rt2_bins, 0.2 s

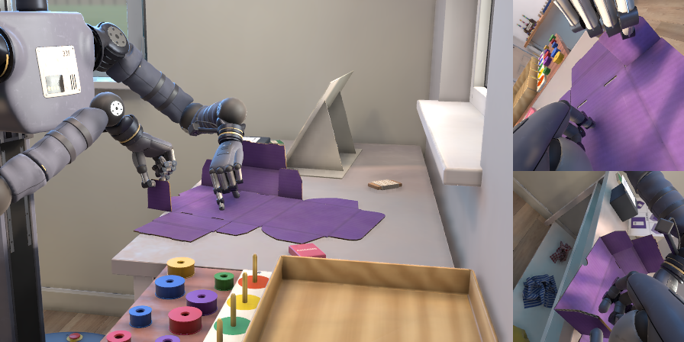R 374 20 56, 34 -1 -94, 2 100 0, 11, tips 17 28 105, 18 64 106, 6 43 73, -10 40 65, -21 39 58. L 489 130 13, 19 3 -98, -17 99 0, 65, tips 11 8 124, 12 -98 125, 6 -45 62, -10 -43 56, -22 -42 51. Base. Camera 1200 -1144 436, -43 87 -24, 89 45 0

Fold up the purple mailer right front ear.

0 128 128 128 128 128 128 237 128 126 130 127 128 130 128 128 130 128 128 130 128 128 128 128 128 128 128 128 128 121 128 128 128 128 128 128 128 128 128 128 128 128 128 128 128 128 128 128
